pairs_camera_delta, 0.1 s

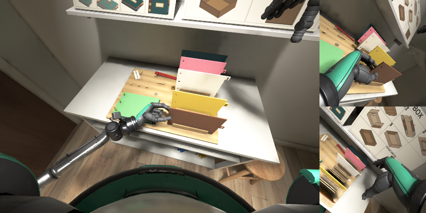R 278 -190 262, 0 56 83, 2 -83 56, 96, tips 15 -12 123, 21 106 124, 4 106 125, -13 107 122, -28 104 102. L 38 32 473, 99 17 -4, -16 82 -55, 16, tips 15 -32 124, 23 -62 126, 6 -62 126, -10 -40 66, -22 -39 59. Base. Head 1 52. Camera 526, 0 -55 -83

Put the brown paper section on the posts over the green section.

R: position x=+0 y=+0 z=+0 | L: position x=+0 y=+0 z=+0 rotation rx=+0.0 ry=-0.1 rz=+0.0 grip=-2 thumb thumb_x=+0 thumb_y=-1 thumb_z=+0 index index_x=+0 index_y=+3 index_z=+0 middle middle_x=+0 middle_y=+3 middle_z=+0 ring ring_x=+0 ring_y=+0 ring_z=+0 little little_x=+1 little_y=+0 little_z=-1 | base forward=+0 left=+0 turn_left=+0.0 | head pan=+0.1 tilt=-0.1
